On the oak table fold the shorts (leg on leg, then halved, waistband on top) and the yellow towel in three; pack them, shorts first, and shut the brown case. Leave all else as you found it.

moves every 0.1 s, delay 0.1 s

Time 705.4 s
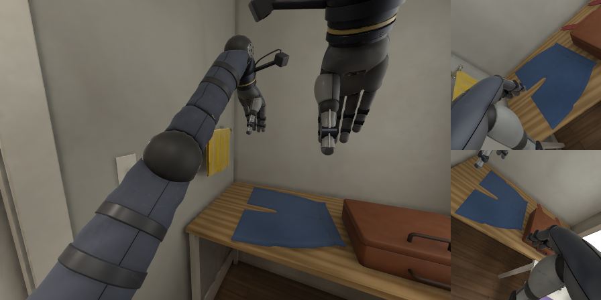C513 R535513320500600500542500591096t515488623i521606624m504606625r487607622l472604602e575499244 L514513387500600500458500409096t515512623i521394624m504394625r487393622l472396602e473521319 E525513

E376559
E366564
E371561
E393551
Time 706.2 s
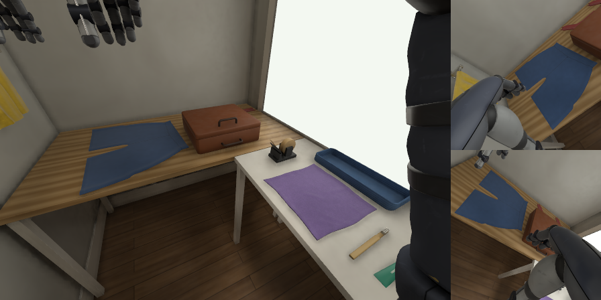C535 R460505316500600500465500594096t515488623i521606624m504606625r487607622l472604602e543490289 L398505348500600500535500406096t515512623i521394624m504394625r487393622l472396602e417513271 E480534

hold
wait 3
E506510
E521535
E540568
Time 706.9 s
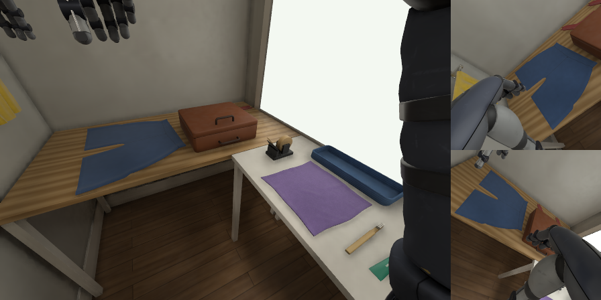C536 R461504316500600500466500594096t515488623i521606624m504606625r487607622l472604602e543490289 L399504349500600500534500406096t515512623i521394624m504394625r487393622l472396602e418512271 E481536

E557597
E564609
E559600
E542572
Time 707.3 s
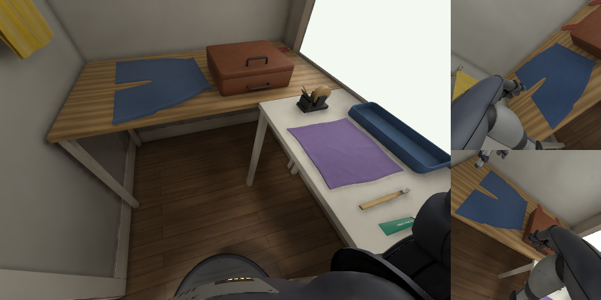C558 R482496326500600500488500599096t515488623i521606624m504606625r487607622l472604602e556482281 L429496371500600500512500401096t515512623i521394624m504394625r487393622l472396602e430504292 E494558

hold
hold
hold
hold
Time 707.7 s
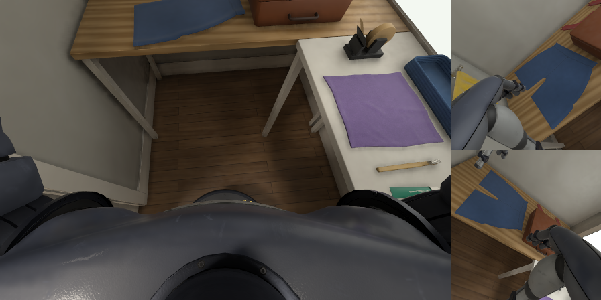C569 R492492330500600500499500600096t515488623i521606624m504606625r487607622l472604602e561478277 L445493381500600500501500400096t515512623i521394624m504394625r487393622l472396602e437501302 E500569

hold
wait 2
B503500502
B512500507
B525500514
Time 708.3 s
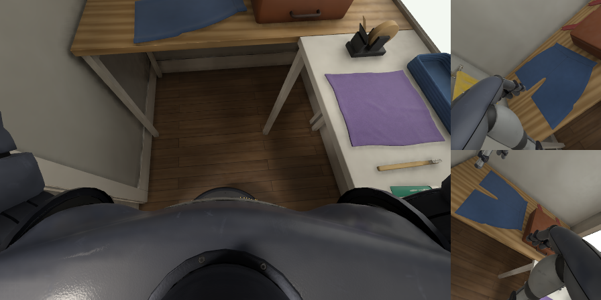C569 R493492330500600500499500600096t515488623i521606624m504606625r487607622l472604602e561478279 L445492381500600500501500400096t515512623i521394624m504394625r487393622l472396602e437501304 E500569

B537501521
L498504506 B547501527
B555501530
B561502533
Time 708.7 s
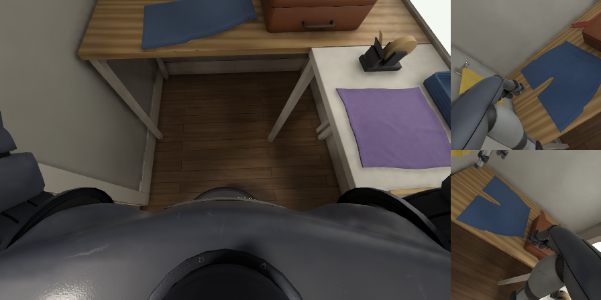C569 R493492330500600500499500600096t515488623i521606624m504606625r487607622l472604602e560478281 L445492381500600500501500400096t515512623i521394624m504394625r487393622l472396602e436501305 E500569

L500500500 B564502537
R499500500 B566502537
B565502536
R499500500 B561502535
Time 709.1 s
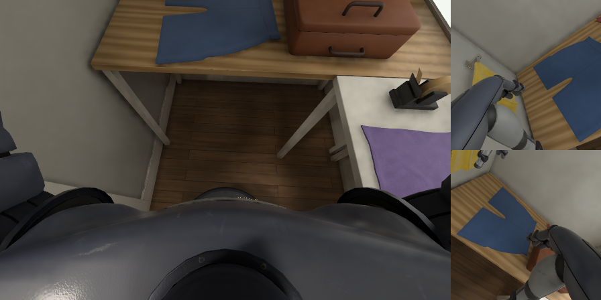C569 R493492330500600500499500600096t515488623i521606624m504606625r487607622l472604602e560478282 L445492381500600500501500400096t515512623i521394624m504394625r487393622l472396602e435501305 E500569

B554502531
B546501525
B536501519
B525501514
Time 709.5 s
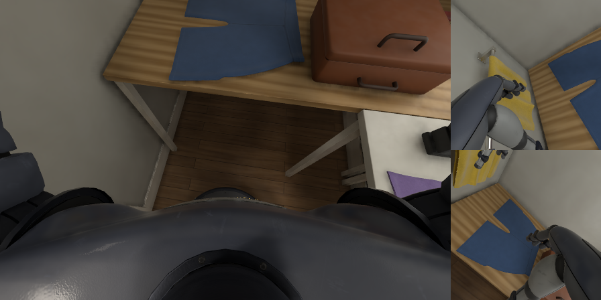C569 R492493330500600500499500600096t515488623i521606624m504606625r487607622l472604602e561478279 L445493381500600500501500400096t515512623i521394624m504394625r487393622l472396602e436501303 E500569

R502499497 L502498497 B513501507
B507500498
B512500492
B525500487
